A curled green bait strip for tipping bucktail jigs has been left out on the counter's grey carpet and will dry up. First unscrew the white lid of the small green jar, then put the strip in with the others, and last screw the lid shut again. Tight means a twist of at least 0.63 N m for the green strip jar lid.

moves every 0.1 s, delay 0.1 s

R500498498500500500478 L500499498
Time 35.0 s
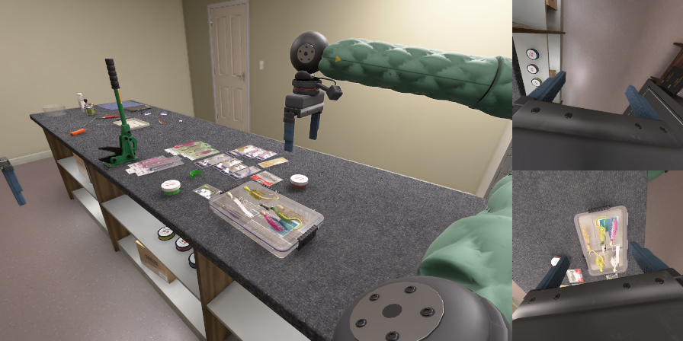C526 R532557405500600500434500425110e645522350 L376568341500600500434500425110e334530222

R497499501500505500500 L503501502499497498500
R491502504500512500500 L507505509496493495500
R483505509500520500500 L511509516494489493500
R477508514500527500500 L514512521493487491500
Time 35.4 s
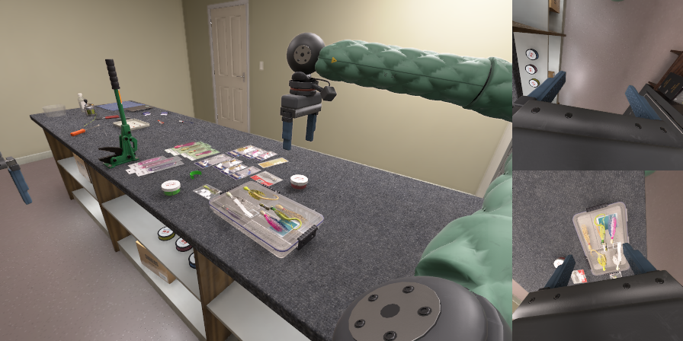C526 R530557406500600500426500433088e643522352 L378570344505600496439500420110e334531225

R473510517500533500500 L515512521494486490500
R469510518501538500500 L515511520495486489500
R472508515501535500500 L512508516496488491500
R481505510501524500500 L508504510498492494500
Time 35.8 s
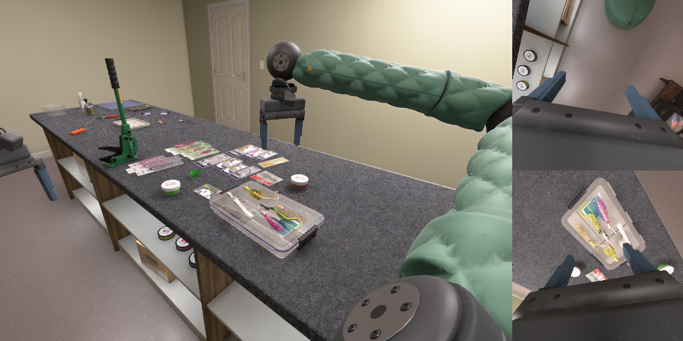C526 R518562414500600500403500476088e634529365 L384575352521597490457500410110e338536235

R490502505500515500500 L506502505499496496500
R492501502500512501500 L505500502499497497500
R493502503501512501500e483535520 L505501503499496497500
R494503505501512500500e488506511 L504502505499496497500
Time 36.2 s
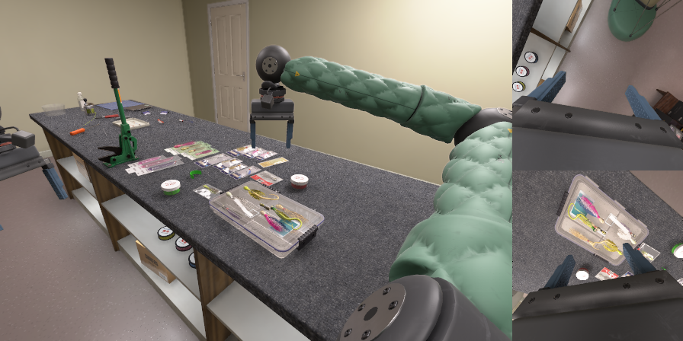C526 R512564417500600499400500499088e628540374 L387577355527596489463500407110e339539239

R492504505500511500500e493470500 L503503506499496497500
R490502504500512500500e493450495 L504501505499496497500
R487502505500516500500e487439494 L506502506499495496500
R482504509501523500500e478435496 L508504509499493494500
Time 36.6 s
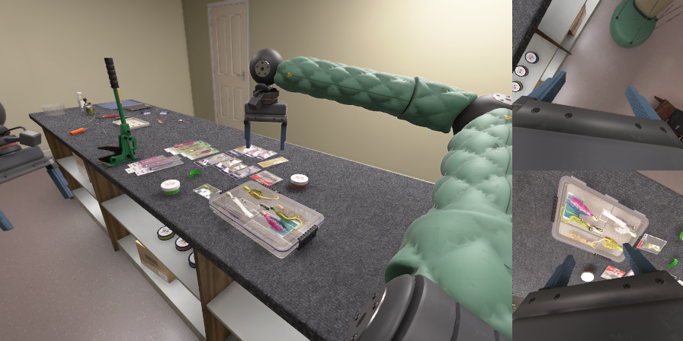C526 R508566420500600499402500517088e625533374 L388578358532594489469499405110e340541241

R478507512501527500500e472444501 L509506513499492493500
R475509515500530501500e466456507 L510507515498491492500
R472510518500535501500 L512508518498489491500
R469511520501539501500 L514509521499487490500e508519518
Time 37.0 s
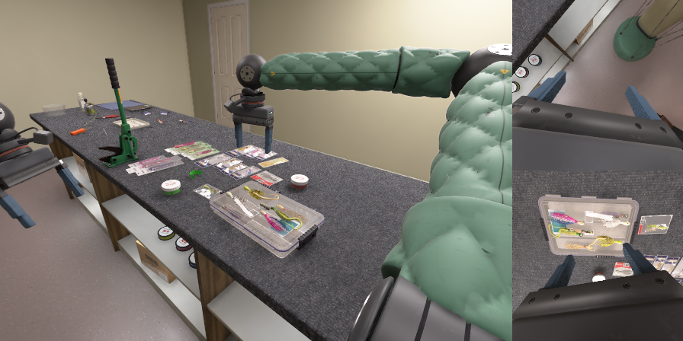C526 R499569426500600499416501555088e616511374 L392581365543590491481500402110e341545245

R466511521501543500500 L514509522500487489500e508519517
R464510522501545500500 L514509522500486488500
R461511523501548500500e439474517 L515510523500485487500
R462512523501547501500e440483517 L514510524501485488500
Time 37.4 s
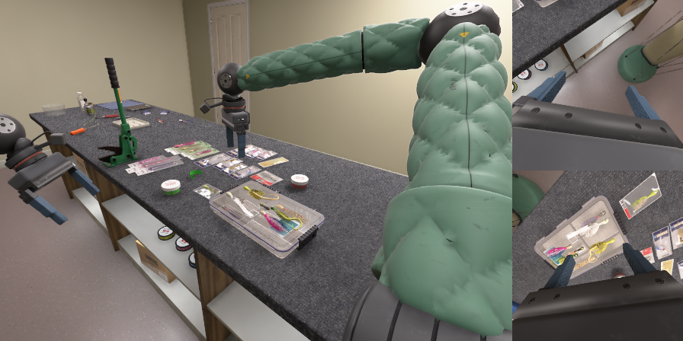C526 R484575435501600500465501594088e597494377 L398586374558581500501500400110e343552249

R463513524501547501500e438484515 L515510525502486488500
R464512523501546501500 L515509525502486488500
R463511523501546501500 L514508525503485488500
R462511523501547501500 L514509525504485488500
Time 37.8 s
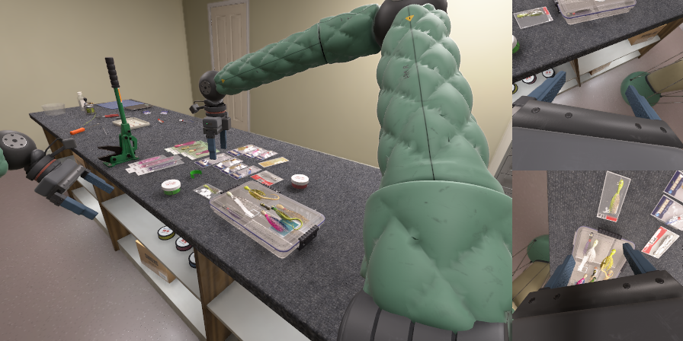C526 R469581445500600499530501595088e575486381 L404591385570570515521499402110e345562252

R461511523501548500500e434503515 L514509526505485487500
R462511523501547500500e444519520 L513509526505485488500
R463513524501547500500e451531524 L513509527505485488500
R463513524501547501500e450531521 L514509527506485489500
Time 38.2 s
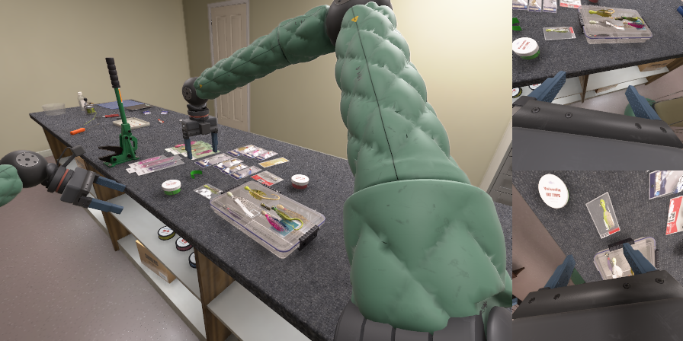C526 R453587456501600500584500555088e553485385 L410595397576556534541500409110e347574253

R463513524501548501500e447529518 L513509526507485489500
R462512522501547500500e443529515 L511509525508485490500
R463514521500546500500e444533514 L510508524508486490500
R463516521501547500500e440533511 L511508525508485490500
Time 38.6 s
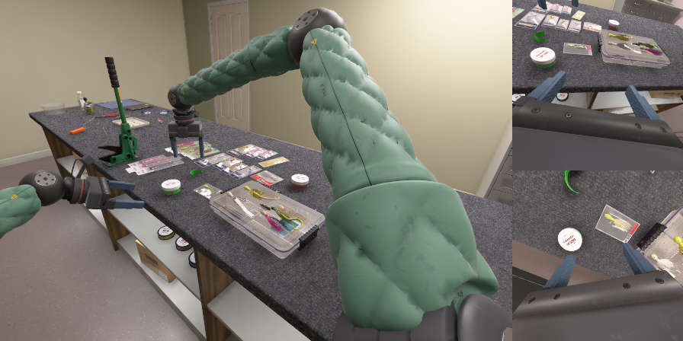C526 R437593466500600499599500490088e536494391 L415600409573540555560500420110e350585253

R468518520501544500500e447538511 L511508526509485491500
R471517518501540500500e450539509 L511508525509486491500
R476519516501538501500 L511509526510485491500
R479519512501533501500e455534504 L510508526510485492500
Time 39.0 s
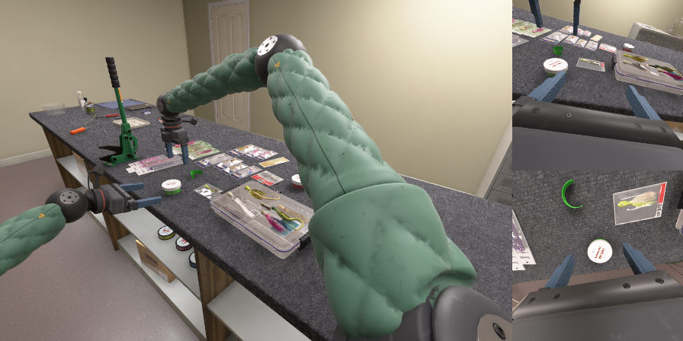C526 R424602475500600499575499434088e518505394 L419604420565523573575500434110e355597256

R484518508501528500500e466537505 L510508524510485493500
R489517505500524500500e474539507 L509507522510486494500
R495514503500519500500e480532505 L508506518509488495500
R499510500501514500500e484525504 L506504514507491496500
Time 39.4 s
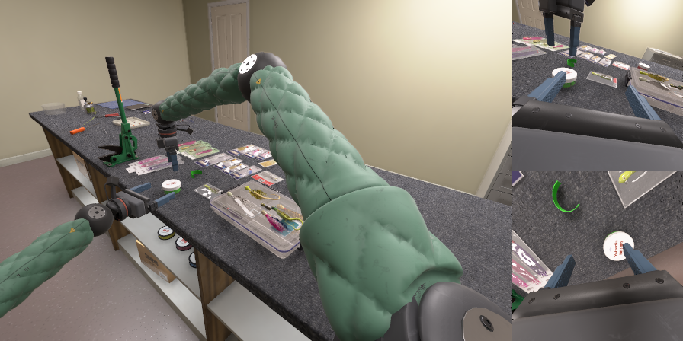C526 R417610479500600499544499410088e509514395 L423608430550506587587500450110e363607259

R501503498501507501500e486516502 L503500507504495498500
R501500497
R500497497501501500500 L501497498
hold
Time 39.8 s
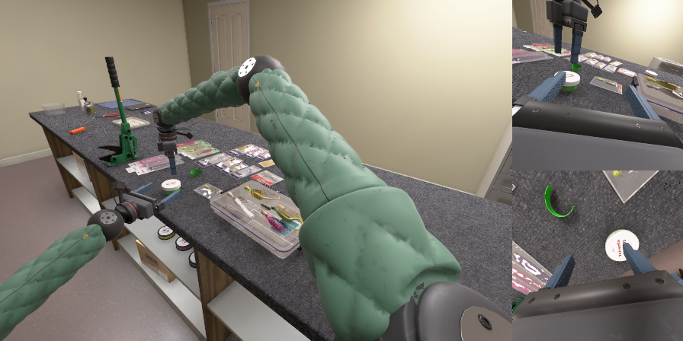C526 R417613478499600500535500406088e508515396 L424609433544500590590500456110e367613261

hold
hold
R501498499
hold
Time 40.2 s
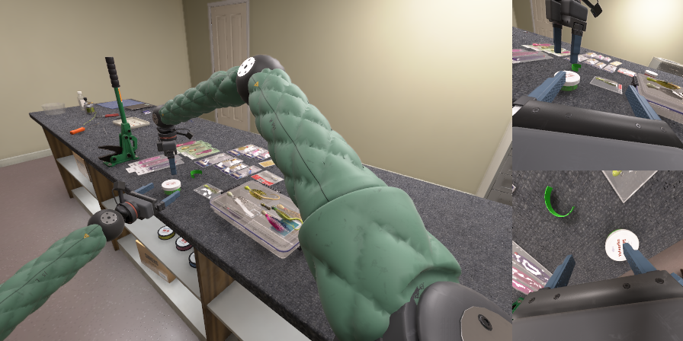C526 R417613479500600500534500406088e507515396 L424610434544500590590500456110e367613261

hold
hold
L501496497
L501495496
hold
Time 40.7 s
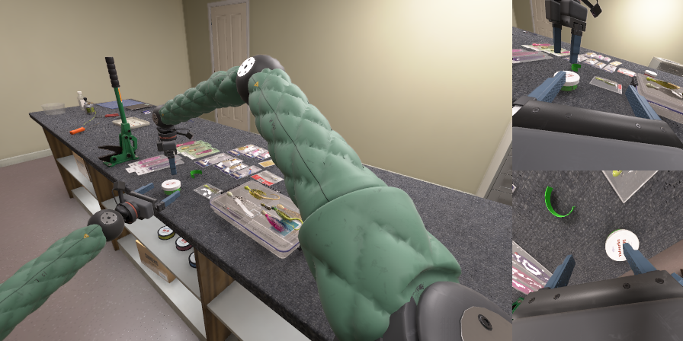C526 R417613479500600500534500406088e507515396 L424609433544500590590500456110e367613261

hold
L500496498
hold
hold
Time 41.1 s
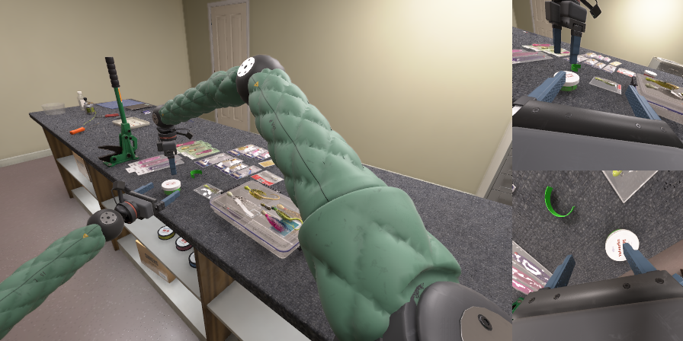C526 R417613479500600500534500406088e507515396 L424609433544500590590500456110e366612261

R500499494
R500501487
R500503479499500500500
R500504473e497505501 L501497498
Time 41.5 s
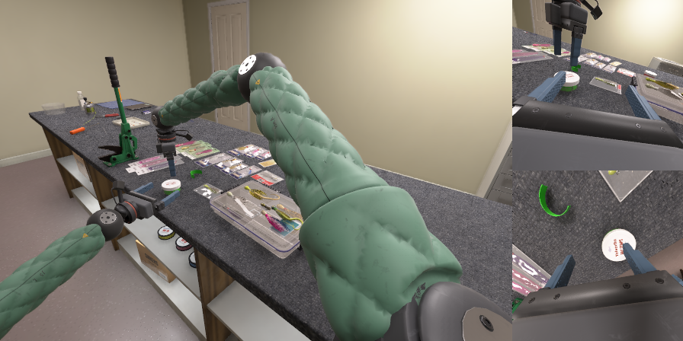C526 R417614475500600500534500406088e508514395 L424609433544500590590500456110e366612261

R501508473e497507502
R501512477e495509502
R501515485e490515503
R500516493e488520504
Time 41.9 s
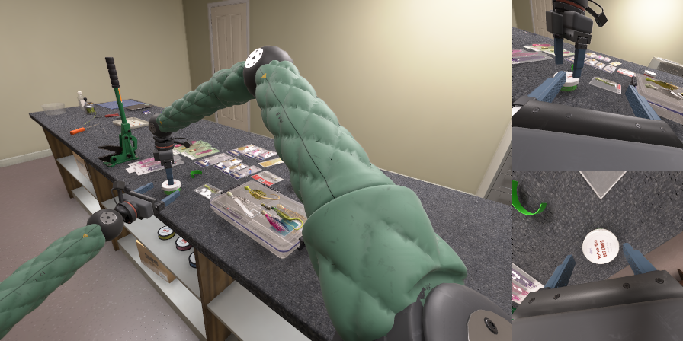C526 R417618466500600500534500406088e511511395 L424609433544500590590500456110e366612261

R500514497
R500509498
R500504498
hold
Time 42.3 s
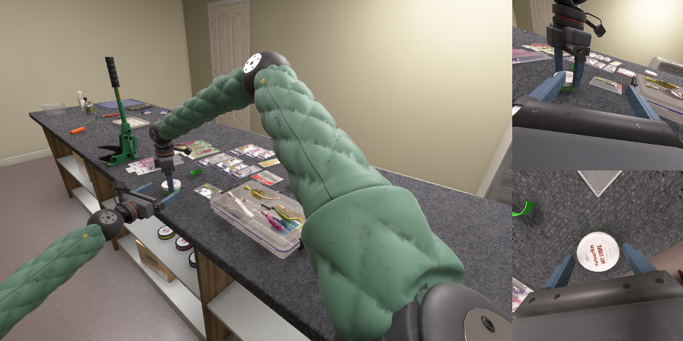C526 R417624465500600499534499406088e511513396 L424609433544500590590500456110e367612261

hold
R500498498501500500460
R500498499501500500460
R500498499500500500460
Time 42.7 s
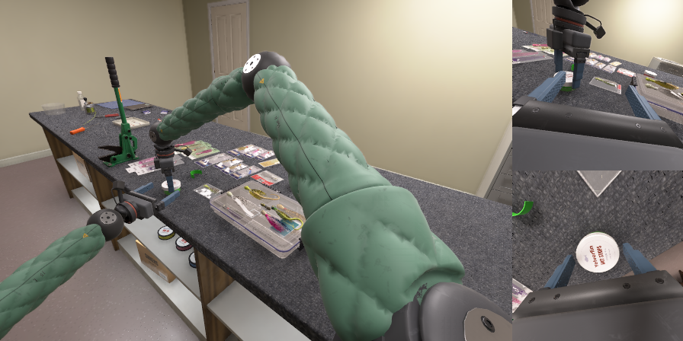C526 R417625465500600500534500406078e511513396 L424609433544500590590500456110e366612261

R501497499500500500490
R501497498500500500490
R501497498500500500490
hold
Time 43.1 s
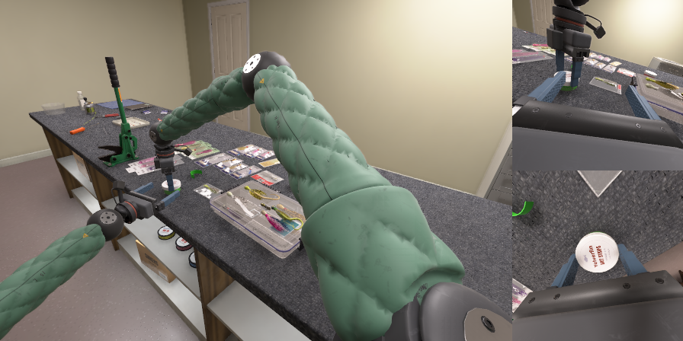C526 R417625465500600500534500406071e511513396 L424609433544500590590500456110e366612261

hold
hold
R500498498
hold
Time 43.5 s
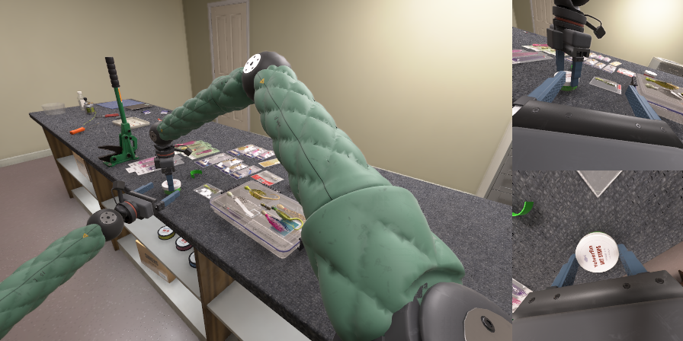C526 R417625465500600499534500406071e511513396 L424609433544500590590500456110e366612261

hold
hold
hold
R500497498
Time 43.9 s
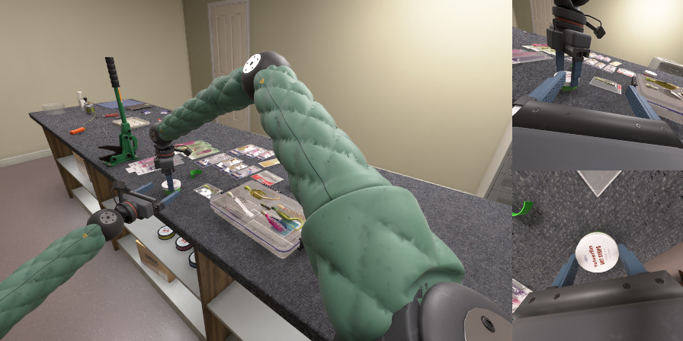C526 R417625465500600500534500406071e511513396 L424609433544500590590500456110e366612261

R500496497
R501495497
hold
hold
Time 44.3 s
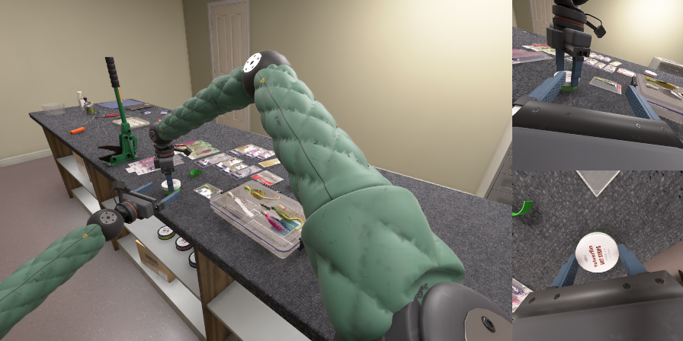C526 R417624465500600499534500406071e511513396 L424609433544500590590500456110e366612261

hold
R500490498 L502498497
R500480498 L504499495
R500469497501499500500 L505500493
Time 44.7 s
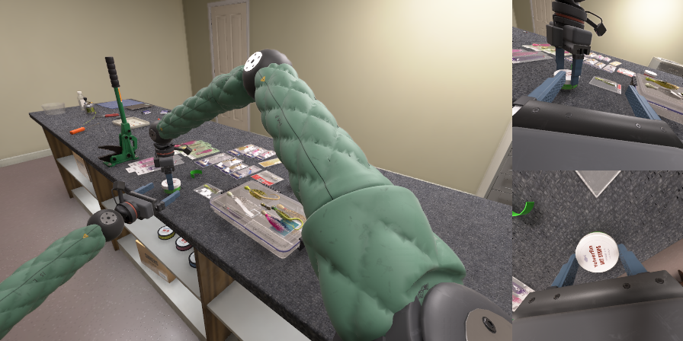C526 R417622465500600499534500406071e511512395 L425609433544500590590500456110e366612261

R503464493500498500500 L506500492
R510465480500496499500e510490498 L507501491
R518472466500496499500e526491501 L507501491
R522484457500496500500e534495503 L509503490
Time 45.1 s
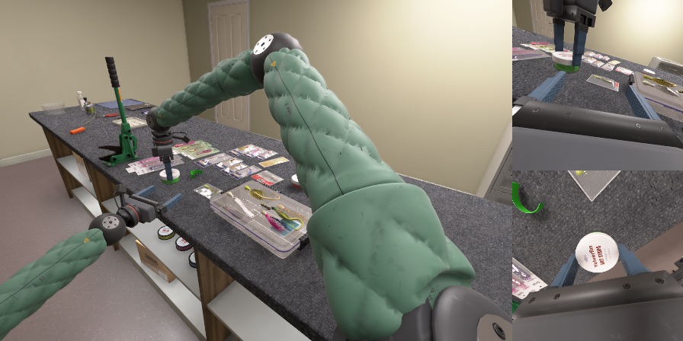C526 R420610460500600500538500408071e516505393 L427611430544500590590500456110e365611260

R523494456500496500500e529497502 L511503491
R521500459499496500500 L510502495
R517501463499497500500 L510503499
R514501470500497499500 L509501503
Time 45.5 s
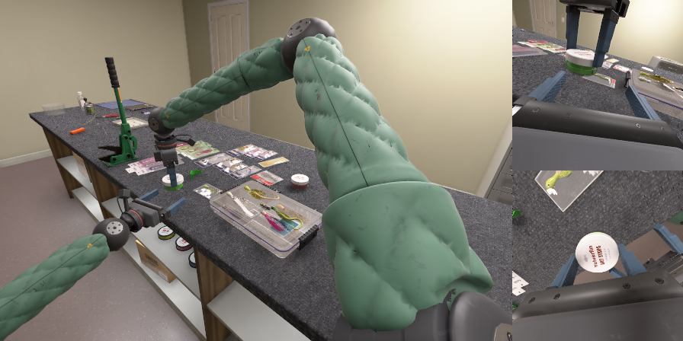C526 R428607443499600500543500410071e532498393 L430613428544500590590500456110e363610259

R512500475500498499500 L508499506
R510500480500498500500 L507497507
R507498485 L505497506
R504498491e497508505 L505497506
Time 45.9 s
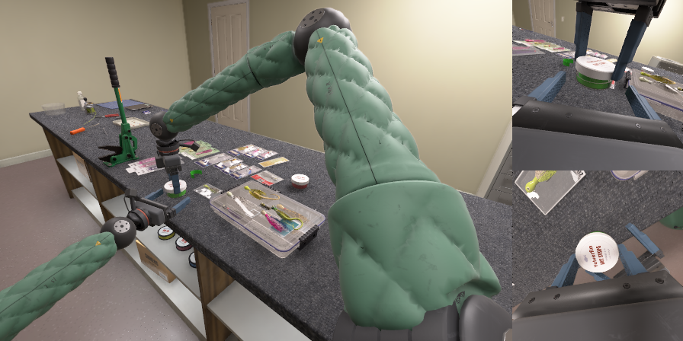C526 R433608434500600500546500411071e538494391 L433614431545500590590500455110e366611262

L504497506
L504498505
L503498504
L503496503
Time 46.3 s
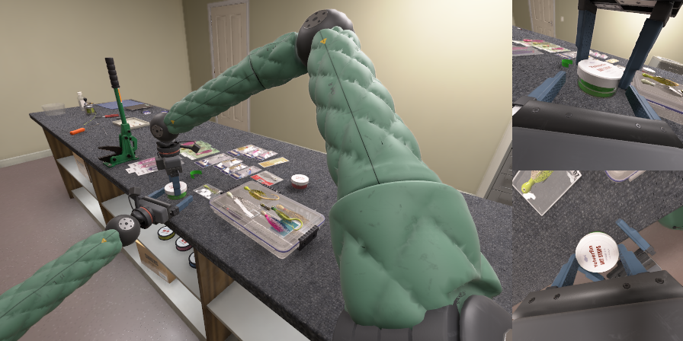C526 R433609432500600500546500411071e540495391 L434614434545500590590500455110e369613264

L503496502
R501498498 L503496501
L503497501
hold
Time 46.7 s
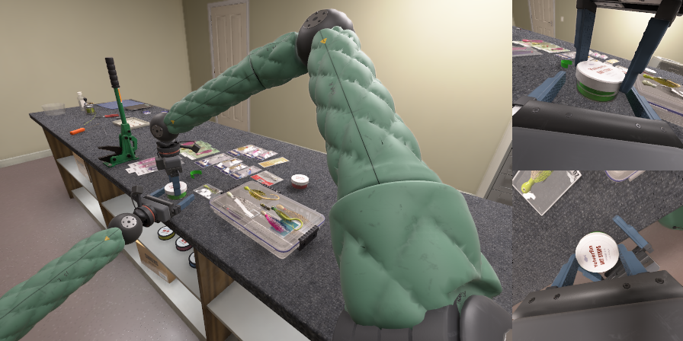C526 R433609432500600500546500411071e540495391 L435614436544500590590500456110e370613266

hold
hold
L500497498501499500460
L501497498501499500460
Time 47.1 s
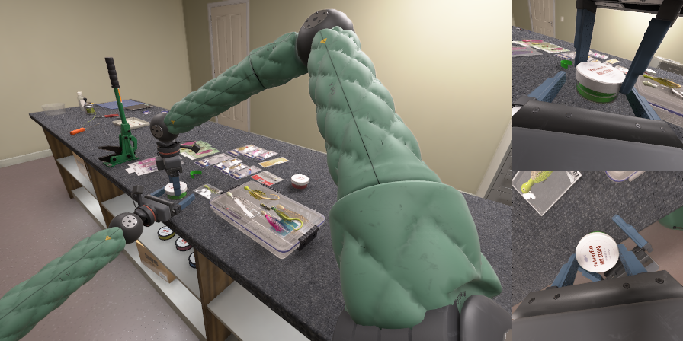C526 R433609432500600500546500411071e540495391 L435614436544500590590500456110e371613266

L501497498500500500460
hold
L501497498500500500460
L501497498500500500460
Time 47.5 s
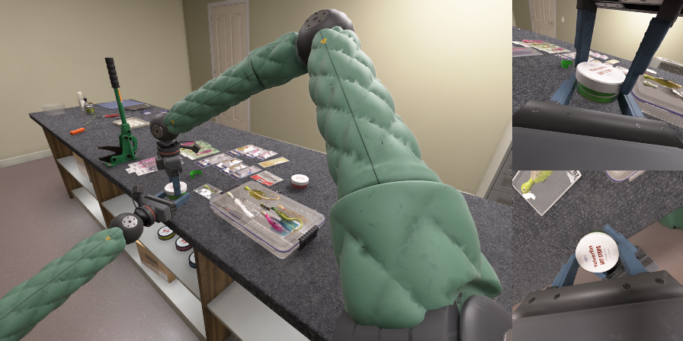C526 R433609432500600500546500411071e540495391 L435614436544500590590500456068e371613266

L501497498500500500490
L501497498500500501490
L501497498500500501490
hold
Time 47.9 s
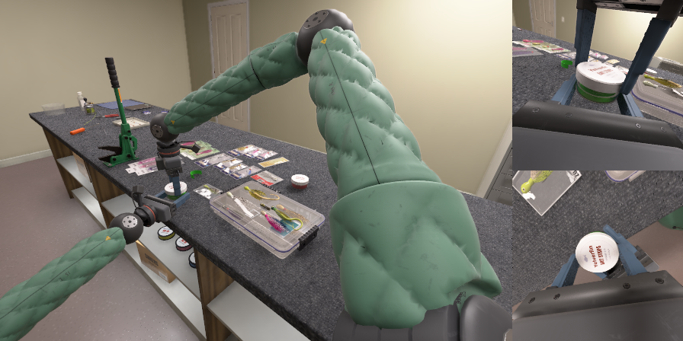C526 R433609432499600500546500411071e540495391 L435614436544500590590500456067e371613266

hold
hold
hold
R500497499500490500500
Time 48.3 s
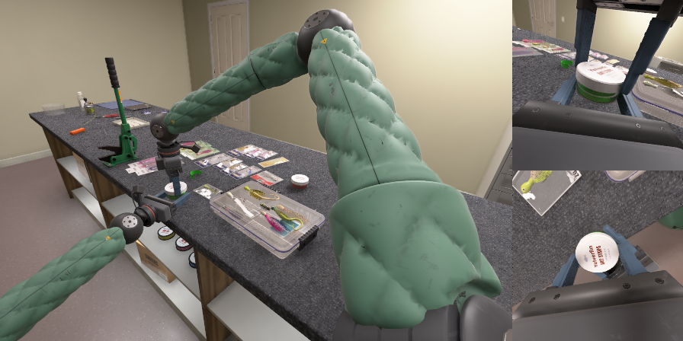C526 R433609432500600500546500411071e540495391 L435614436544500590590500456067e371612266

R500497499500479500500
R500497499500466500500
R501498498500457499500e500522510
R501497498501451500500
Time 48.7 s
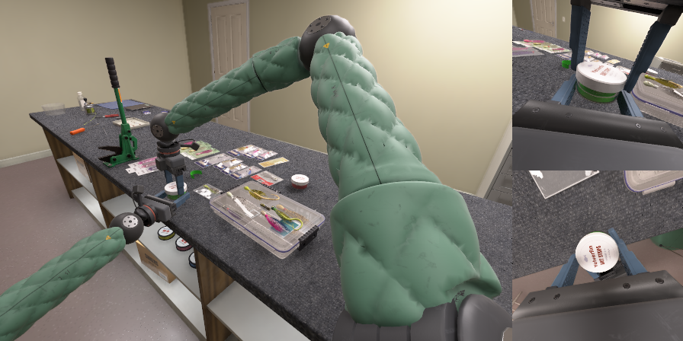C526 R433609432500600499574500432071e542497393 L435614436544501590590500456067e370611267

R501497499500447500500
R500497499500446500500e499522510
R499497499501445500500
R500497499501444500500e499523510
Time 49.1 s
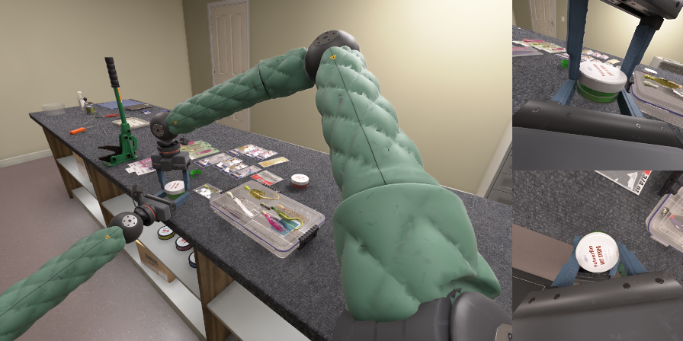C526 R433608432500600499600500501071e546503395 L435613436544500590590500456067e370611267

R500497499500444500500
R500497499500445500500
R499497499500445501500e496518507
R499497498500444501500
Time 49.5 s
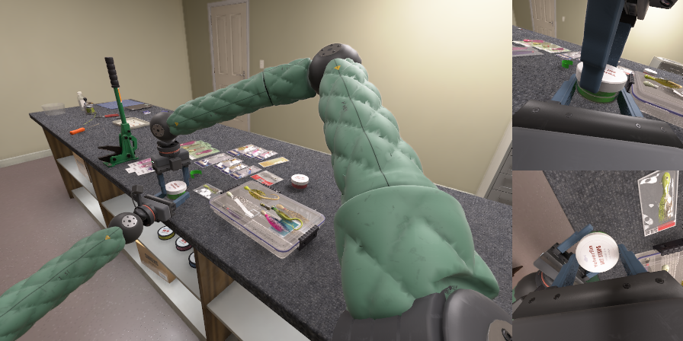C526 R434608432500600500569500572071e549510398 L435614436544500590590499456067e370612266

R499497499500444501500e496518507
R499497498500445500500
R499497499500445500500e495517506
R499497498500445500500
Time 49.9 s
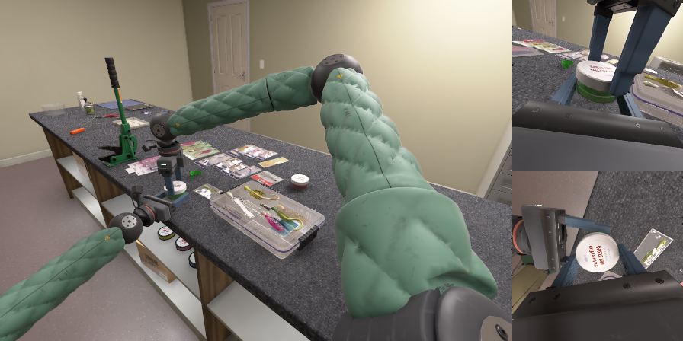C526 R434608432501600500496500600071e551515399 L435614436544500590590499456067e370612266

R499497498500445501500
R499497498500445501500e495512504
R499497498500445500500
R499497498500447500500e489503502
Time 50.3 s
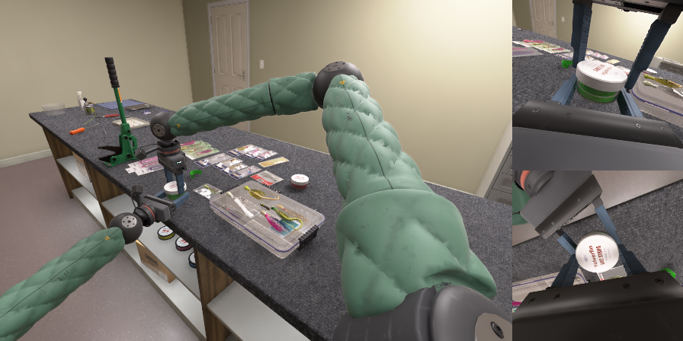C526 R434608433500600500426500567071e553519401 L435614436544500590590500456067e370612266

R499497498500447500500
R499496497500447500500
R499496497499447500500
R499496497499449500500e486493499
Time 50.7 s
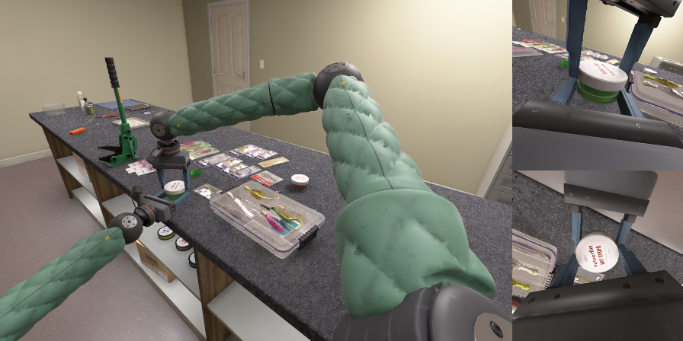C526 R433608433500600501400500496071e553519401 L435614436544500590590500456067e370612266

R499496498500455500500e480476494
R499494497500465500500e479475493
R499494497500474500500e484489497
R500494498500486500500e490499500
